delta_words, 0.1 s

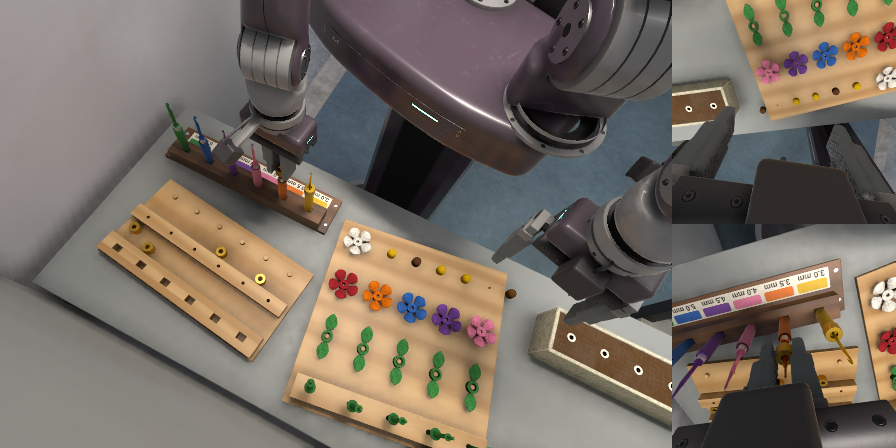R -35 525 337, 0 100 1, 87 0 -49, 17. L 286 417 127, 1 100 0, -71 1 70, 94. Base. Camera 663, 9 91 41, 99 -10 0

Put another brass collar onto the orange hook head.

R down 14 tipaway 0 close 17 L right 0 B500500500
